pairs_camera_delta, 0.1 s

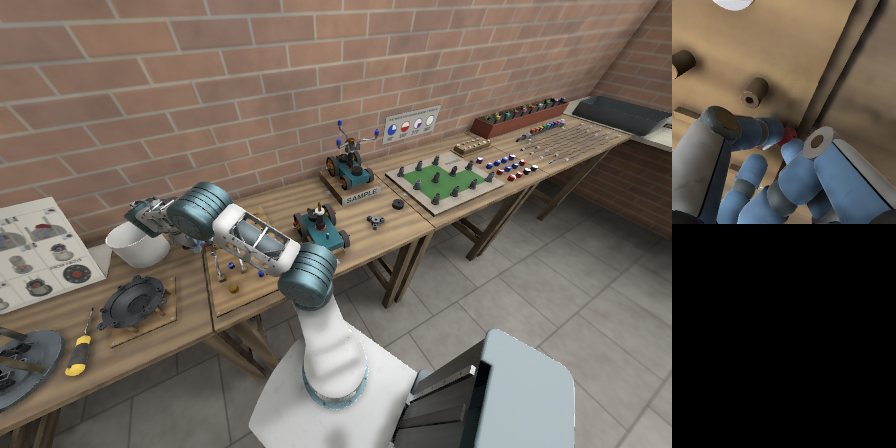R -510 73 869, 0 40 92, -100 0 1, 5, tips 0 -14 156, -23 0 98, 0 10 157, -35 0 158. Base. Head -54 46. Camera 1559, 0 -69 -72

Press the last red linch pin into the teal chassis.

position x=+0 y=-5 z=-5 grip=-5 thumb thumb_x=+0 thumb_y=+6 thumb_z=-3 index index_x=+0 index_y=+0 index_z=+1 middle middle_x=+0 middle_y=-10 middle_z=-6 ring ring_x=+1 ring_y=+0 ring_z=+0 | base forward=+0 left=+0 turn_left=+0.0
